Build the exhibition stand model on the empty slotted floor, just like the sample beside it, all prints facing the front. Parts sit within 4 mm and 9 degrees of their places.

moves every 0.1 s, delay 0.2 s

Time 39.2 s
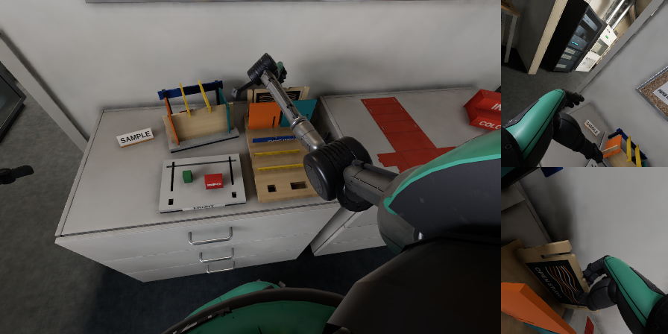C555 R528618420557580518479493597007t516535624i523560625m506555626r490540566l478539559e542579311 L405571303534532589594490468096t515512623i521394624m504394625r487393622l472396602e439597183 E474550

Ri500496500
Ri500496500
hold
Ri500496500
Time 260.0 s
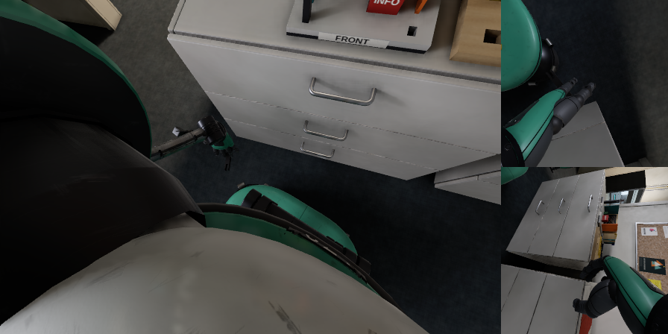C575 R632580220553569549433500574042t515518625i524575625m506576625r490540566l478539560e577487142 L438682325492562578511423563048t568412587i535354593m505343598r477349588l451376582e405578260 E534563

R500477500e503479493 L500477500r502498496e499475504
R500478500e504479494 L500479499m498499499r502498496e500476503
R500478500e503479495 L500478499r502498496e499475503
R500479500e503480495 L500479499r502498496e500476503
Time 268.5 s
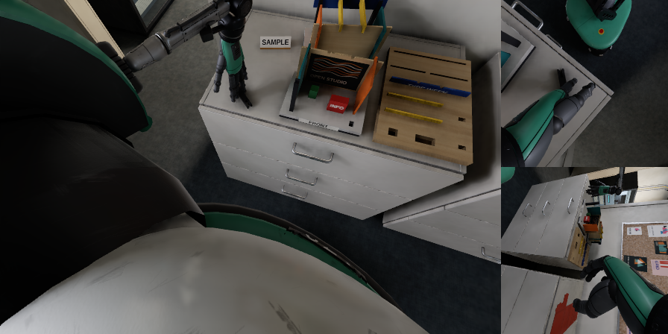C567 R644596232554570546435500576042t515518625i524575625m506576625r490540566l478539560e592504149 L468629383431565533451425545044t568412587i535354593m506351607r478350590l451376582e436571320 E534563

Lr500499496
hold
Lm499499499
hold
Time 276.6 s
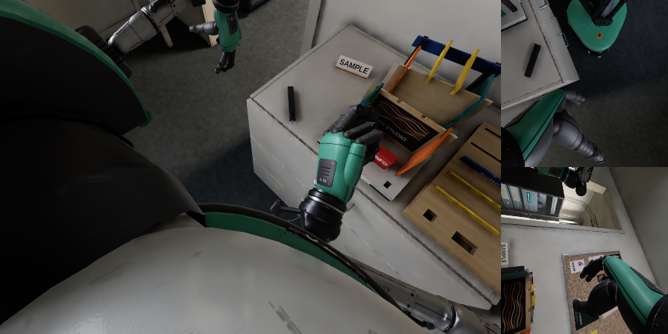C567 R544585301583518553470435570042t515518625i524575625m506576625r490540566l478539560e587587219 L461610384430564531451425544096t515512623i524395624m506394625r490460566l478461560e428566324 E534563

hold
hold
hold
hold
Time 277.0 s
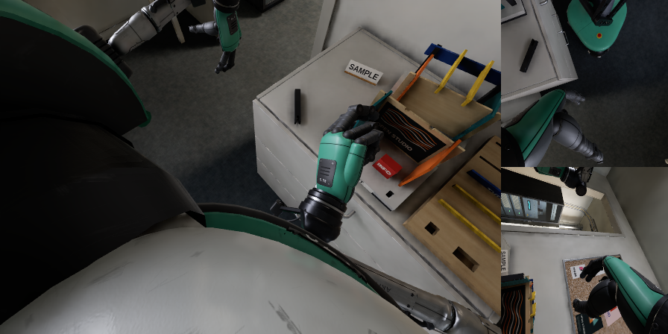C567 R544583300584518551471435570042t515518625i524575625m506576625r490540566l478539560e586585217 L463608384430564532452425544096t515512623i524395624m506394625r490460566l478461560e429564324 E534563

hold
E497500
E481495
E451487
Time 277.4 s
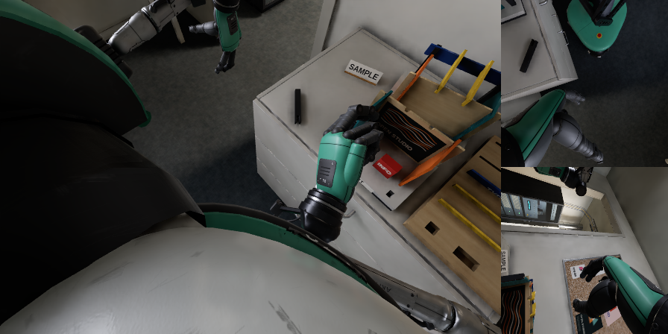C567 R545583300584518551471435570042t515518625i524575625m506576625r490540566l478539560e587585217 L463608384430564532452425544096t515512623i524395624m506394625r490460566l478461560e429564324 E534563

E415477
E384468
E367463
E366463
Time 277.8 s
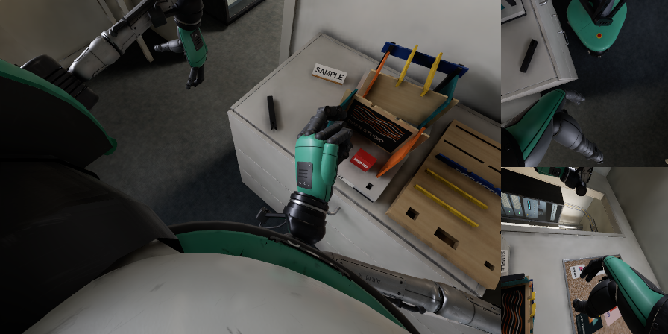C565 R533582302576518563461435565042t515518625i524575625m506576625r490540566l478539560e587584226 L441607374426564522446425537096t515512623i524395624m506394625r490460566l478461560e416563310 E519559

E382468
E413477
hold
hold
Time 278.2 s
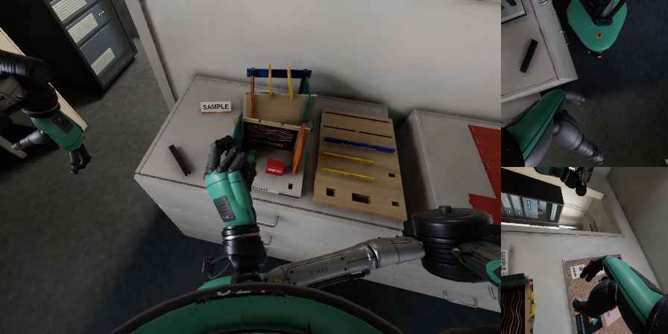C558 R494588310533518592434435537042t515518625i524575625m506576625r490540566l478539560e579590272 L377613325425564482434425505096t515512623i524395624m506394625r490460566l478461560e389569257 E493552

hold
hold
hold
hold
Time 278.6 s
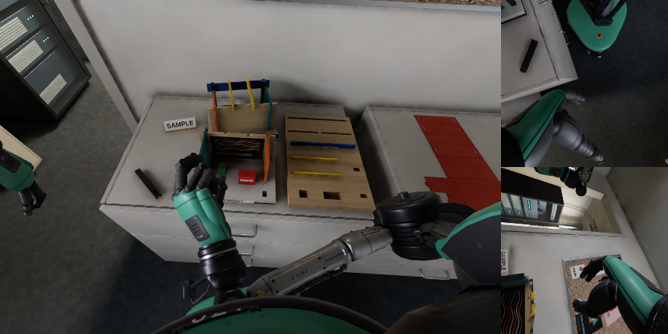C556 R483588304517518597428435525042t515518625i524575625m506576625r490540566l478539560e574590281 L366613299430564469435425493096t515512623i524395624m506394625r490460566l478461560e389570234 E486550

hold
L505494504502499498500t500495501i500509501m500505500
L511490509504497496500t500490501i500515501m500511500e499496505
L523494519506494492500t500489501i500515501m500512500e502497511
L533503526508492489500t500487500i500513500m500512500e508503515
L538509531510491487500t500488500i500513500m500512500
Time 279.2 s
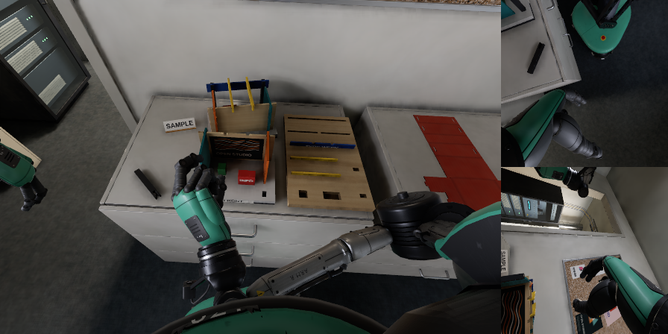C556 R483588304516518597428435524042t515518625i524575625m506576625r490540566l478539560e573590282 L370611302434569469431429487082t515503624i524408625m506403625r490460566l478461560e389569236 E486550

L537511530511490487500t500488500i500512500m500512500
L535512528511490486500t500487500i500511500m500512500
L533512527511490486500t500488500i500505500m500512500
L532511526511490487500t500499500i500501500m500503500
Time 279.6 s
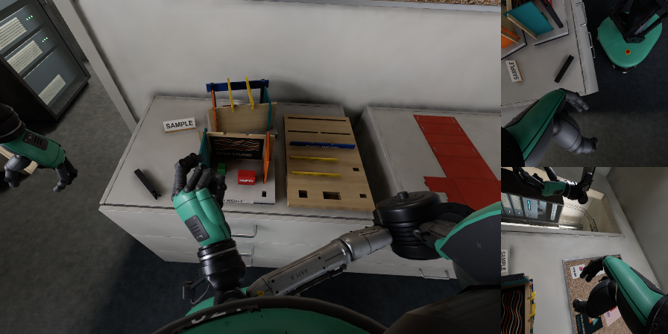C556 R483588304516518597428435524042t515518625i524575625m506576625r490540566l478539560e573590281 L386616314452583472423445468053t515488624i524423625m506418625r490460566l478461560e395573241 E486550

L532512526511490487500t500491499i499506499m500505499r500500499l501500499
L533513526512491487500t499500500i500502500m500502500r500500499l501500500
L533513526512491487500t500496500m500504500r499500500
L534514526511491487500t501491499i500504500m500504500r500500499l500500499
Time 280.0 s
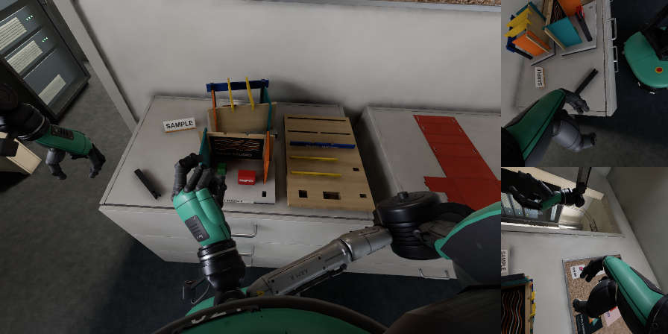C556 R483588304516518597428435524042t515518625i524575625m506576625r490540566l478539560e573590282 L399621325472594481420466450038t515480624i523429625m506425625r490460566l479461559e400578244 E486550

L534515527511490487500t502477495i499511498m500510497r500500497l500500497
L536519528511490487500t500498500i500501500m500501500r501500500l500501500
L534522527510491488500t499508502i500495501m500497501r500500501l500500501
L523525518508494491500t499513503i501492501m500495502
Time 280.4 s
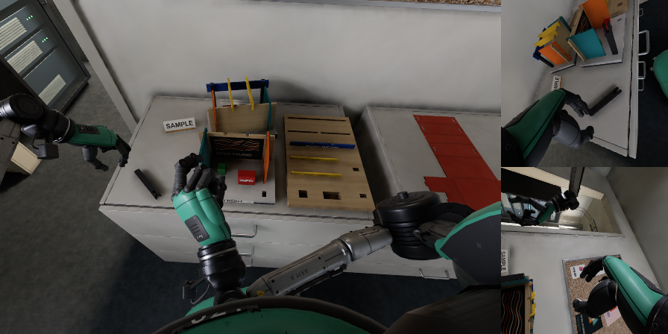C556 R483588304516518597428435524042t515518625i524575625m506576625r490540566l478539560e573590282 L414628337491599493424488436017t516466622i523435624m506433623r490460564l479461558e408584245 E486550

L510524508505497495500
L501516501t500502500r500500501
hold
hold
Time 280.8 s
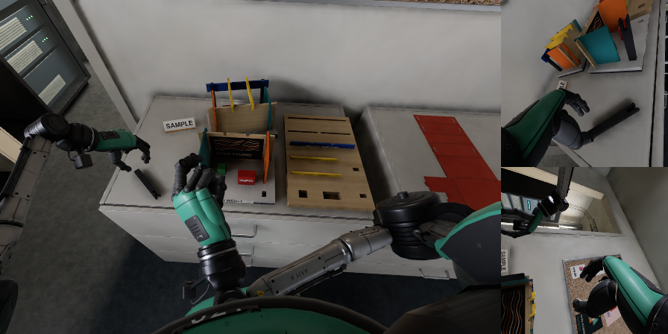C556 R483588304516518597428435524042t515518625i524575625m506576625r490540566l478539560e573590281 L420637342500600499427500431036t515479625i524427625m506428625r490460566l478461559e412587246 E486550

hold
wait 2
L499505498
L498511496500499501500
L498515496
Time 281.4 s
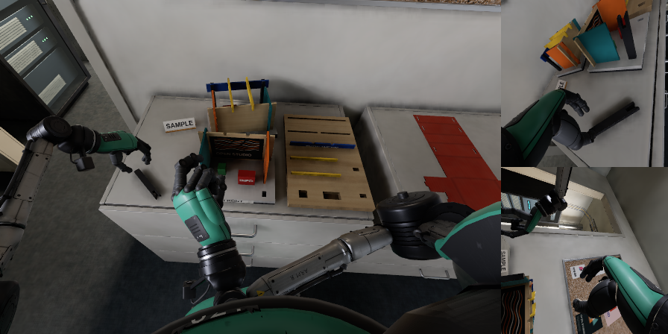C556 R483588304516518597428435524042t515518625i524575625m506576625r490540566l478539560e573590282 L420637342500600500427500432036t515479625i524427625m506428625r490460566l478461559e413587245 E486550

L498515497
L499515497499500500500
L499513498
L500507500
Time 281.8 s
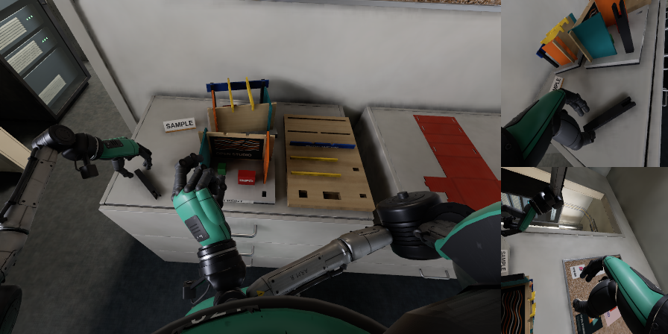C556 R483588304516518597428435524042t515518625i524575625m506576625r490540566l478539560e573590282 L419643340499600499428499431036t515479625i524427625m506428625r490460566l478461559e413588244 E486550

L500503500
hold
hold
L500500500
L500501500
